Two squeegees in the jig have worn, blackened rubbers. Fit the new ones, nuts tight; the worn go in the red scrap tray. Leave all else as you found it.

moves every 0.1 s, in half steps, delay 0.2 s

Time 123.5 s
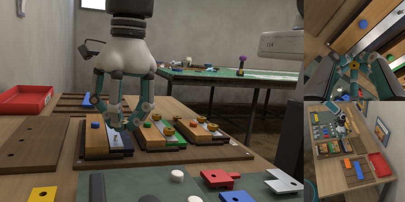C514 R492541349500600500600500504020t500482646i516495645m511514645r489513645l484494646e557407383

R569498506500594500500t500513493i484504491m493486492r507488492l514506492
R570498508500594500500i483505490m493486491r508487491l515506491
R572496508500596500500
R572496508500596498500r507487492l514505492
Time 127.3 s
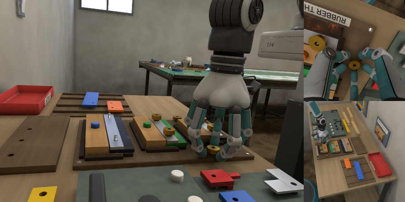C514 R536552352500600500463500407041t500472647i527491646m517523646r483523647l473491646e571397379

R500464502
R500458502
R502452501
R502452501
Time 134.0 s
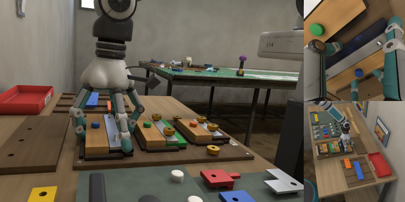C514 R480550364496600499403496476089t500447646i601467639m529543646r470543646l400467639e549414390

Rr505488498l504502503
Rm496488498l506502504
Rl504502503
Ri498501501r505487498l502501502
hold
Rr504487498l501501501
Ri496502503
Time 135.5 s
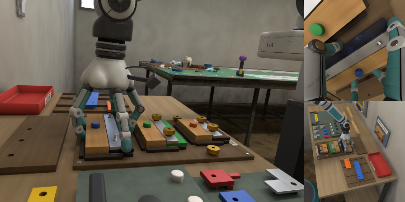C514 R480550364495600499403495476089t500447646i600467640m530542646r469542646l399467639e549414390

Rr504486497
Ri495502503
hold
Rm498487498r503486498
hold
Ri494502504
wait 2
Ri496502503
Ri496502502
Ri497502502
hold
Ri495502503
Rm498487498
Rm499487498
Ri494503504
hold
Rr502486497
Ri495502503
hold
R501490504r502486498
R501482504i494503504
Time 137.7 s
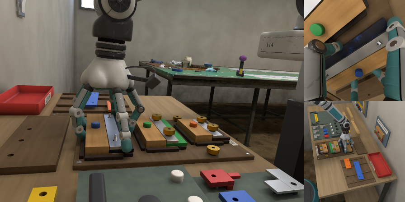C514 R480550364496600499403495476089t500447646i599467640m530542646r469542646l399467639e549414390

R500468502
R502456501
R502448501i495502503
R502450501m500487498
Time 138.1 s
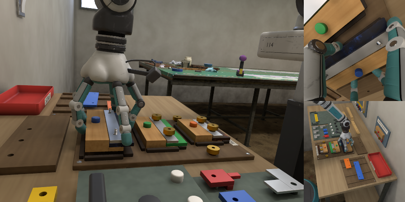C514 R480546364495600499403495476089t500447646i599467640m530542646r469542646l399466639e550412390

R500468502
hold
hold
hold
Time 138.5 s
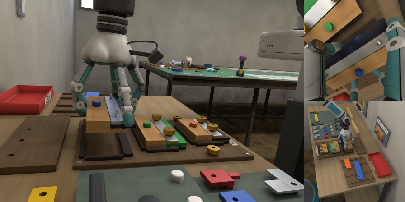C514 R480538364495600499403495476089t500447646i599467640m530542646r469542646l399466639e553407391

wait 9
Ri495503503m500487498
R508494515
R520494534i494503503
R534496556i494503504
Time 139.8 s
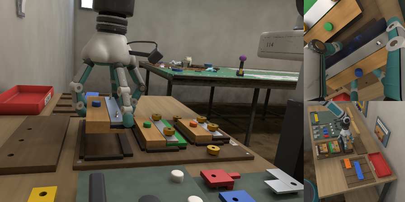C514 R480539364495600499403495475089t500447646i599467640m530542646r469542646l399466639e553407391

R544496574m501487498
R551496586
R555496594
R556496596i495503503
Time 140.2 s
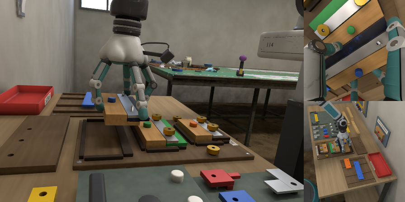C514 R489538379495600499403495476089t500447646i599467640m530542646r469542646l399466639e558400399

R556496596
R558496595
R558496595i494503504r501486497
R556496596
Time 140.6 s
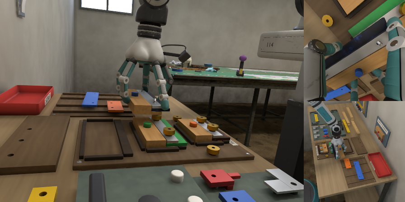C514 R499538397495600499403495475089t500447646i599467640m530542646r469542646l399466639e562394406

R556496598
R556496596i495503503r501486498
R555496594
R551498585
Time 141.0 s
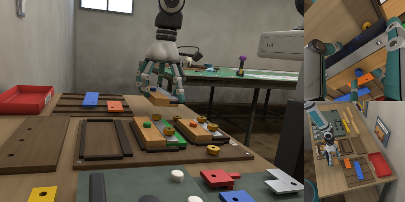C514 R513538420495600499403495475089t500447646i599467640m530542646r469542646l399466639e569388419

R544502572500502500500i494503504
R533512554
R520524534
R510536516i495503503
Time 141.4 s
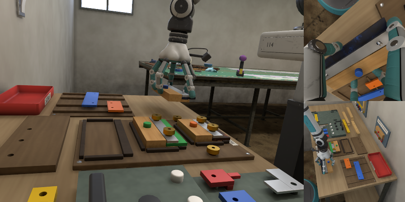C514 R521539435495600498403495476089t500447646i599467640m530542646r469542646l399466639e572387425

R503546505i495502503
R502542501
R502530501i495503503
R502520501
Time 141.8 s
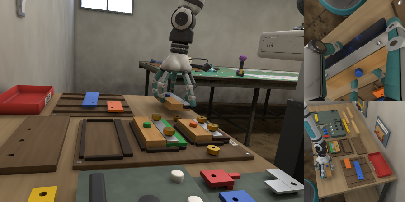C514 R523549438495600498403495476089t500447646i599467640m530542646r469542646l399466639e565392430

R502514500
R502508500t500508499i497501502m500494499r501493499l500501500
Rt500499500i500499500m500499500r500500501l500501500
Ri500500501m501500500r499500500l501500500
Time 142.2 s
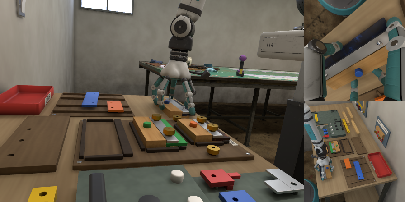C514 R523553438495600499403495476089t500447646i599467640m530542646r469542646l399466639e562395430

Rm501500500r499500500
Rt500500499i499501501m501500500r499500500l499500500
Rt500499500i501500499m501501500r499500500l498500499
Rt500496500i500500499m504504500r496504500
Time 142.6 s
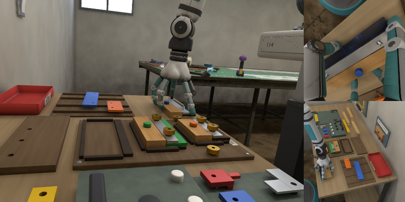C514 R523553438495600499403495476093t500444646i600466640m531544646r468544647l400466640e562395430

Rt500491500i505499496m507508500r493508499l497500498
Rt500492500i509498493m506508500r493508499l493499495
Rt500495500i510498492m504505500r497505500l495499496
Rt500499500i508498494m501502500l496499496
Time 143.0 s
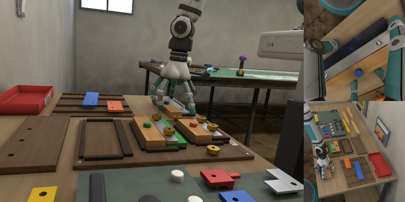C514 R523553438495600499403495476106t500438646i602466638m535549647r464549646l397466638e562395430

Ri505499496l496499497
Rl495499496
Ri501500499l496499496
Rl496499497
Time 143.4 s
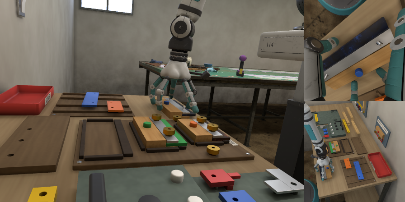C514 R523553438495600499403495476113t500436646i612463630m537552647r462552647l395466636e562395430

Ri503499497l495498495
hold
R502492500
R502482500
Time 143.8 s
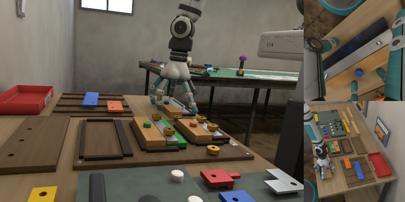C514 R523553438495600499403495476112t500436646i611464631m537552647r462552647l389464631e562395430

R502472501
R502466501
R502470501t500503500i501500499m498497500r502497500
R502482500t500506500m496494500r504494500
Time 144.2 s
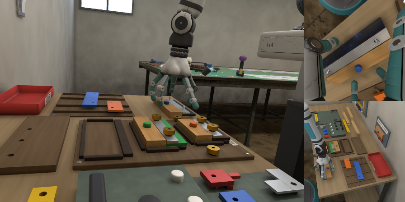C514 R523548438495600499403495476112t500436646i611464631m537552647r462552647l387463629e564393430

R502492500t500510500m494492500r506492500
R502494500t500511500i502499498m493491500r507491500
R502492501500500502500t500511500m493490500r507491500
R502492501499500504500t500511500m493490499r507490499
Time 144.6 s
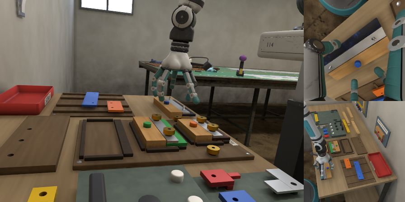C514 R523545438495600499403495476094t500446646i610464632m532544647r468545647l387463629e568390429

R502494501499500504500t500511496m493490495r507490495
R502494501499500504500t500511492m493490491r507490492
R502494501497500507500t500511488m494491488r506491489
R504496501t500510490m494492490r506492490
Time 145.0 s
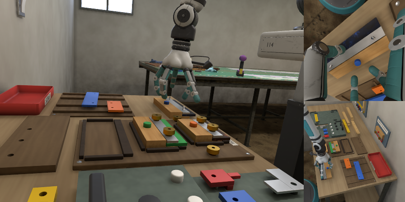C514 R523544438493600498403493476068t500458644i612464630m524534644r475534644l387463629e569389429

R504496501499500504500t500510494m497495495r506492494
R504496501499500504500t500501502m500500501r500500501l501501502
R504496501499500504500t500494505m499499500r499501499l500500501
R507496503499500506500t500496500m498497499r501499499
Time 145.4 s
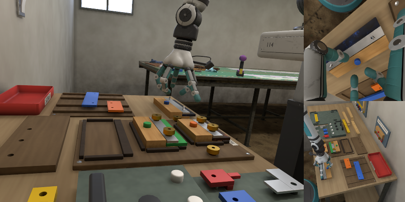C514 R524543438489599497403489476044t500471633i612464630m518525633r483524633l387463629e570388429

R509498502499500506500t500502496m498498498r501498498
R507500503497500505500t500506496m498498499r502497499
R506500501497500505500t500505498
R506500501499500504500m499499500
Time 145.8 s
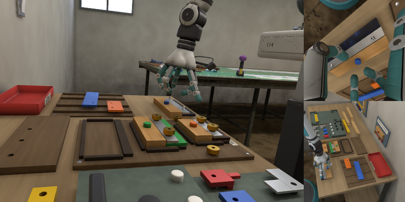C514 R525543438485599496404484477043t500469633i612464630m517523633r483524633l388464630e572387430

R506500501499500504500r501499500
R507500503499500506500t500501500
R507500503499500506500
R507498503499500504500
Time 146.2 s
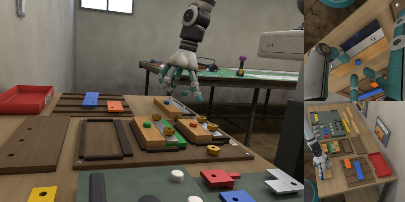C514 R525543438481598495405480477039t500472633i612464630m516522633r484522633l388464629e573387431

R507498503497500505500
R507500503497500507500
hold
hold
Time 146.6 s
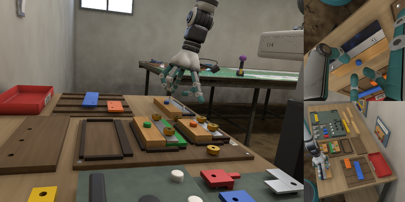C514 R527543439477597494406476477039t500473633i612464630m516522633r484522633l388464629e573387432

hold
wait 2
R502514501
R503528503
R503536503
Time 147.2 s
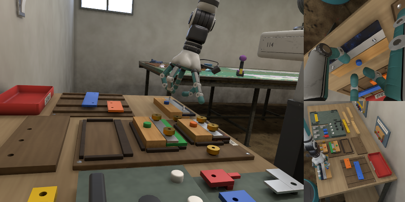C514 R527544439477597494406476477039t500473633i612464630m516522633r484522633l388464629e573387432

R502536501
R502532500
R502524500
R502512500
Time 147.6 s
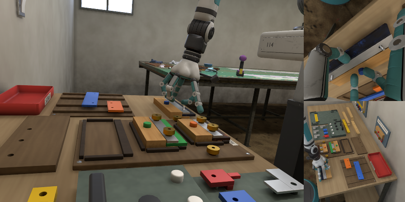C514 R527553439477597494406476477039t500473633i612464630m516522633r484522633l388464629e565393435

hold
R500504500500498500500
hold
hold
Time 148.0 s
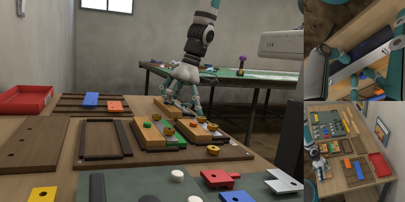C514 R527554439477597494406476477038t500473632i612464630m516522632r484522632l388464629e564394435

R500500502r500500501
R500498502t500500501m500499501r501499501
Rt500504501m498496501r503496501
Rt500508500m495493500r504494500
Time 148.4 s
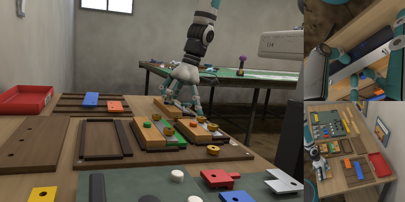C514 R527554439477597494406476476038t500473632i612464630m516522632r484522632l388464629e564394435

R502500500t500510500m494491500r506491500
Rt500511500m493490500r507491500
Rt500499499m500499499r501499499l501500501
Rt500501496i498501502m499498496r501498496l505502504
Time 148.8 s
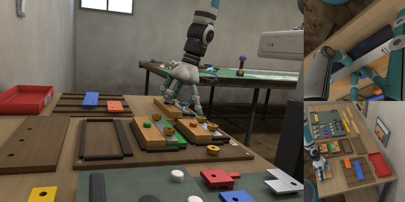C514 R527553439476597494406476476024t500481634i612464630m512516634r488516634l388464629e565394435

Ri495502505l506502505
Rt500501498i493502506m500498498r500498498l506502505
R502498500501500498500t500501500i494502505r499498499l506502505
R502496500i495502504l506502505
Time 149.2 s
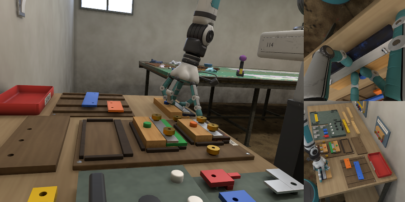C514 R527554439477597494406476476025t500480631i609465633m511517632r489517632l392465633e564394435

R504494499501500496500l506502504
R504492501501500494500t500502499i497501502m500498499r500498499l506502504
R500492502503500493500i497501502l507502504
R500492500501500494500i496501502l507502504
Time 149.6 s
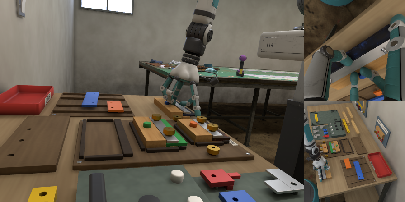C514 R527553439480598495405479476025t500480632i603467637m512516632r488516632l399467638e565393434

R500490500501500494500i496501503
R502490501503500493500i495501503r500498500
R502488500503500493500i496501502m500499500l503501502
R502486500503502493500i499500500l501500501
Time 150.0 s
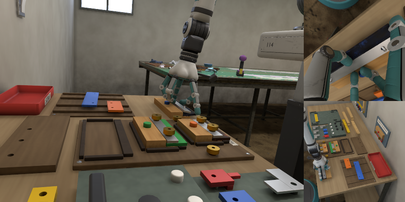C514 R527551439485599496404484476024t500480632i601467639m512516632r488516632l402468640e566392433

R502482500503502493500i499500500m499499500l498499499
R502478501502500491500t500501500r502499499
R502480501t500499502i514495489m500500501r501500501l484495488
R502490501501500498500t500503502i515495489m498498501r503497501
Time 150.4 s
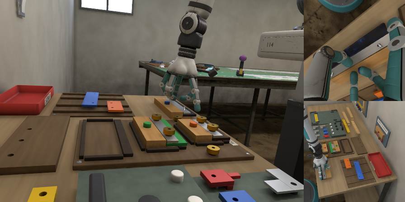C514 R527548439490599497404490476021t500482631i598468640m511515632r488514632l402468641e568390431

R502496501m497497501
Rt500505500r503496500
Rt500505500m497496500
Rt500502499i499500501m499498499r502498499l501500500
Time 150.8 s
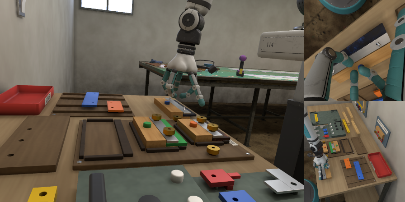C514 R527547439491600498403491476015t500485633i613463629m509513633r491512633l387464629e569389430

R502500500499500502500t500499499m500500499r500500499
R502500500499500504500t500493500m504505500r497505500l500500499
R504500501497500507500t500488501i500500499m507510501r493510501
R504500501498500509500t500488501m507510501r492511501l499500499
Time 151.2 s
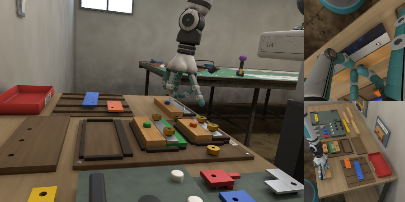C514 R527547439490599498404489476013t500485632i612463630m509512632r492511632l389464630e569389431

R502500500498500509500i501500499l500500501
R502498500498500509500i504499496r497504500
R502498501498500509500i504499496l500500501
R504500501497500507500
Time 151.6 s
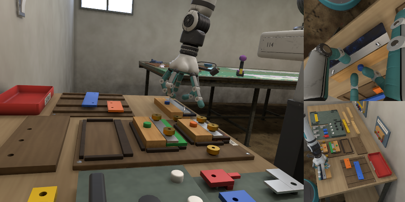C514 R527547439483599496404483476037t500473633i610464632m515521633r484521633l387463629e570389432

R504500499497500507500
R502500500497500507500i504499496l499500499
R502502500497500507500i504499496
R502516501499500504500
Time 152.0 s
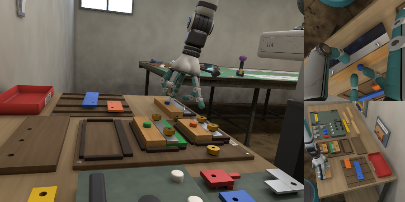C514 R528547439479598495405478477038t500473633i610464632m516522633r484522633l389464631e570389433

R502530501l498499498
R500532502
R500526500
hold
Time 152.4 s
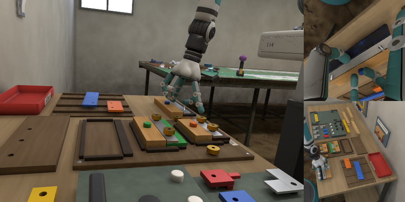C514 R528553439477597494406476477038t500473633i611464631m516522633r484522633l388464630e566393435

R502504500
hold
hold
R500500500
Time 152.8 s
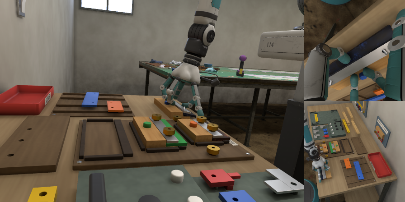C514 R528554439477597494406476477038t500473632i611464631m516522632r484522632l387463629e564394435

Rt500501501i502499498m500499501r501499501
R500498500t500505500m498496500r503496500
Rt500508500m495493500r505493500
Rt500510500m494491500r506491500
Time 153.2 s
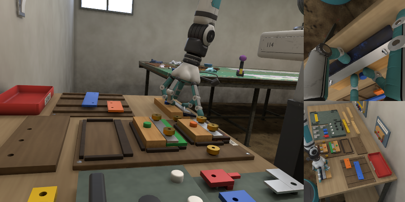C514 R528554439477597494406476477038t500473632i611464631m516522633r484522633l387463629e564394435

Rt500511500m493491500r505493500
Rt500499499i501500499m500500499r500500499l501500501
Rt500500496i497501502m500499496r501498496l504501504
R500504502i495502505m500498496r500498496l507502506
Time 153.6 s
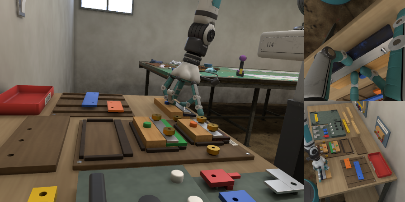C514 R528553439477597494406476477024t500481634i611464631m511517635r489517634l387463629e565393435

Rt500504498i494502505m499496498r502495498l507503506
Rt500504500i496501503l506502505
Ri497501502r501496499l506502505
Ri497501502l506502505
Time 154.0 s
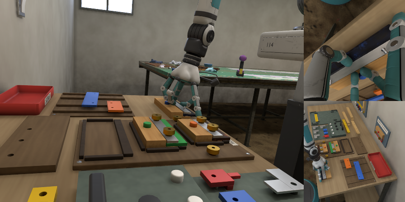C514 R527554439477597494406476477024t500480631i605466636m511517632r489517632l394465635e564394435

Ri496502503m499496498l504501503
Ri495502503r501495498l501500501
hold
R502498500
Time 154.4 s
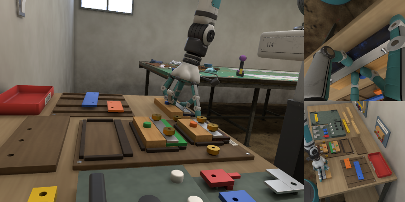C514 R528554439477597494406476477024t500481632i602467638m511517633r489517633l397467638e565394435

R502498500501500498500i494502504m499495498
hold
R500496502501500498500
hold
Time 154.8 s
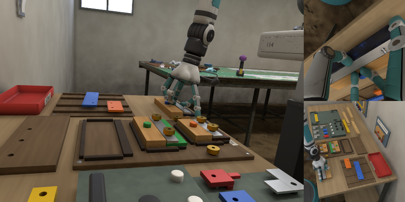C514 R528553439478597495405477476024t500481633i601467638m511517633r489517633l397466637e565394435

R500496502500500498500
R502494500501500496500
hold
R500494500501500498500
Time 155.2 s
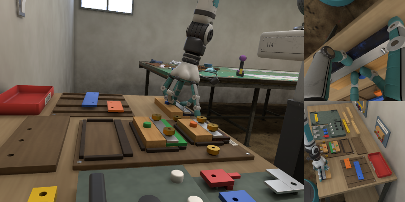C514 R528553439480598495405480476024t500480633i600468640m511516633r489516633l396466637e565393434

R502494501499500496500
R502494501499500496500
R502496501501500496500t500504497m501496498r500496498
R500496500
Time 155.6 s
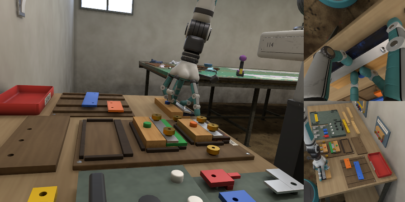C514 R528552439482598496405482476023t500480633i598468641m511516633r489516633l397466638e565393433

R502494500501500498500
R502494500499500496500
R502494500499500496500
R502492501501500496500t500505496i498500501m501497499
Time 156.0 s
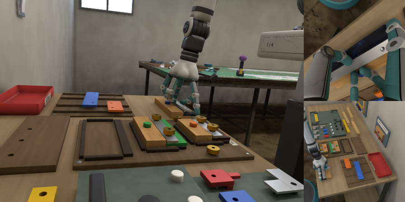C514 R528551439484599497404484476023t500480634i597469641m511515633r489515633l398467638e566392433

R502490501
R502490500501500498500
R502490500501500496500i498501501
R502490500501500496500
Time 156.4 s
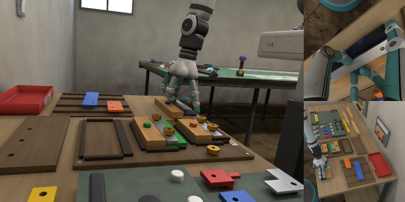C514 R528550439487599497404487476023t500480633i595469642m511515633r489515633l398467638e567391432

R502490501
R502488501501500498500
R502488501501500496500
R502488500
